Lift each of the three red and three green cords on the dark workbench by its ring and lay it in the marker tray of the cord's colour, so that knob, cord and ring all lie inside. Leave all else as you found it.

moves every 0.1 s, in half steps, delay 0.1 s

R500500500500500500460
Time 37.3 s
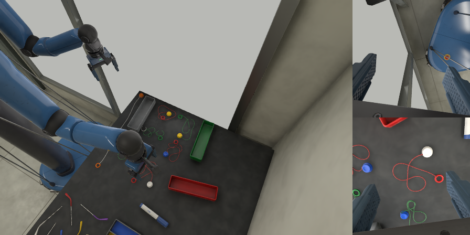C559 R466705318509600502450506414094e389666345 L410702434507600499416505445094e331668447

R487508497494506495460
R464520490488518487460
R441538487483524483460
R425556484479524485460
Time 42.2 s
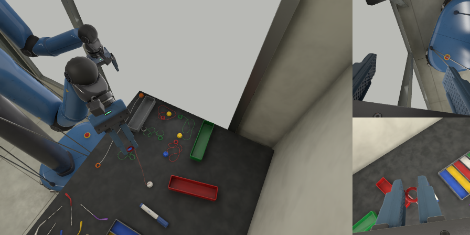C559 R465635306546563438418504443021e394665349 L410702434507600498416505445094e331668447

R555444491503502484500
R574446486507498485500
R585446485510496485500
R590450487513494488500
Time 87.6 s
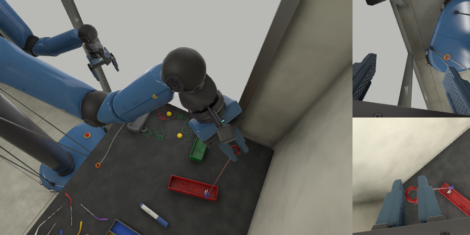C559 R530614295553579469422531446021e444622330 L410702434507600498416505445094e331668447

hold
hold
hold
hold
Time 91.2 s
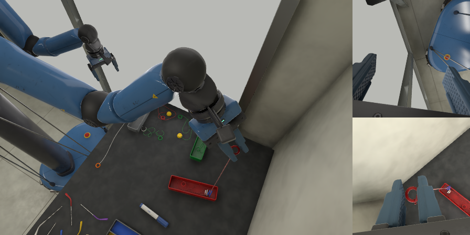C559 R530614295553579469422531446021e444622330 L410702434507600498416505445094e331668447

hold
hold
hold
hold
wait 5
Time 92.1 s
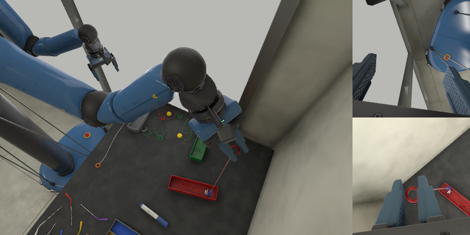C559 R530614295553579469422531446021e444622330 L410702434507600498416505445094e331668447

hold
hold
hold
hold
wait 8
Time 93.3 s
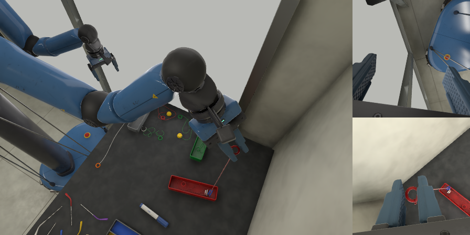C559 R530614295553579469422531446021e444622330 L410702434507600498416505445094e331668447

hold
hold
hold
hold
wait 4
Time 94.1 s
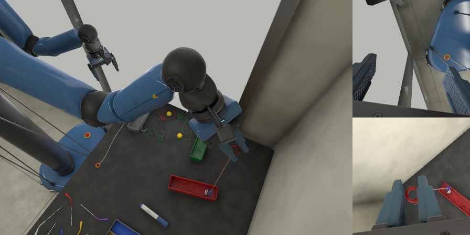C559 R530614295553579469422531446021e444622330 L410702434507600498416505445094e331668447

hold
hold
hold
hold
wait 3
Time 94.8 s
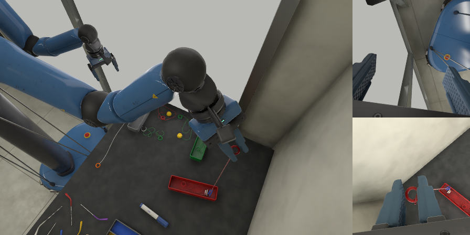C559 R530614295553579469422531446021e444622330 L410702434507600498416505445094e331668447

hold
hold
hold
hold
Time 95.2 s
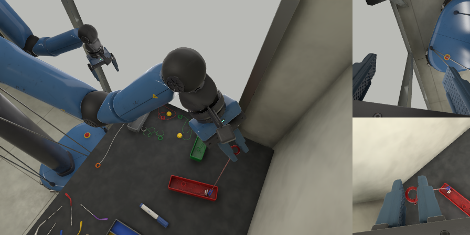C559 R530614295553579469422531446021e444622330 L410702434507600498416505445094e331668447

hold
hold
hold
hold
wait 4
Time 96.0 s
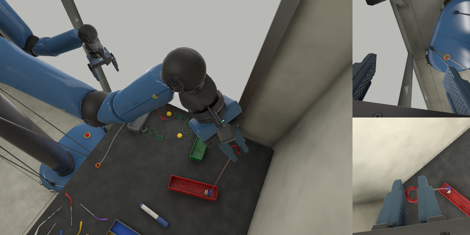C559 R530614295553579469422531446021e444622330 L410702434507600498416505445094e331668447

hold
hold
hold
hold
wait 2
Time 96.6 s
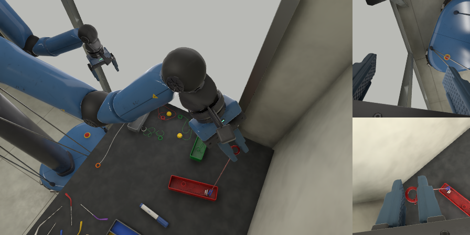C559 R530614295553579469422531446021e444622330 L410702434507600498416505445094e331668447

hold
hold
hold
hold
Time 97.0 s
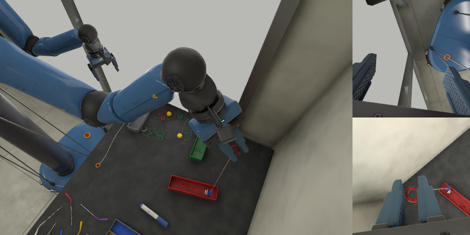C559 R530614295553579469422531446021e444622330 L410702434507600498416505445094e331668447

hold
hold
hold
hold
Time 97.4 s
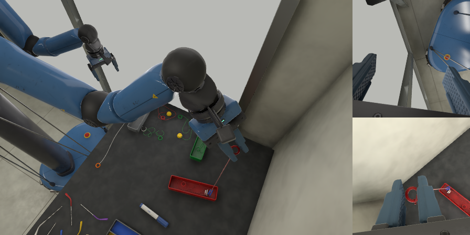C559 R530614295553579469422531446021e444622330 L410702434507600498416505445094e331668447

hold
hold
hold
hold
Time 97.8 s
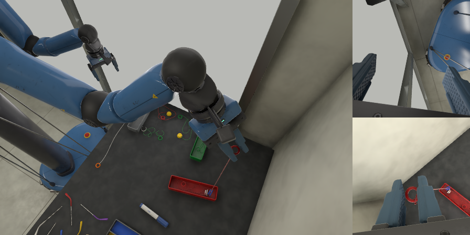C559 R530614295553579469422531446021e444622330 L410702434507600498416505445094e331668447

hold
hold
hold
hold
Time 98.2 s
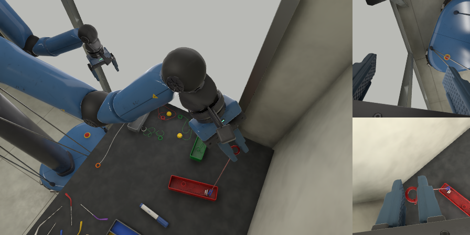C559 R530614295553579469422531446021e444622330 L410702434507600498416505445094e331668447

hold
hold
hold
hold
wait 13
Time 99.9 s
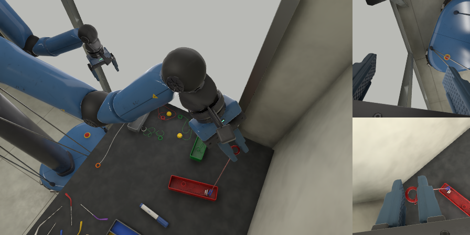C559 R530614295553579469422531446021e444622330 L410702434507600498416505445094e331668447

hold
hold
hold
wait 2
R499500510496496507500
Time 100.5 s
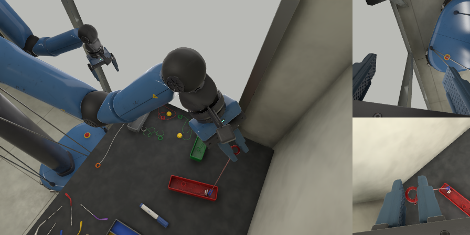C559 R530614295553579469422531446021e444622330 L410702434507600498416505445094e331668447

R499500520493490515500
R499500523493490515500
R498500522493492512500
R498500514
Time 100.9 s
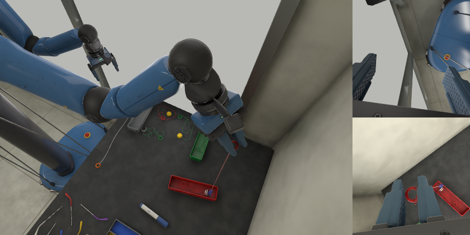C559 R530614299547582468423521440021e445620332 L410702434507600498416505445094e331668447

hold
hold
hold
hold
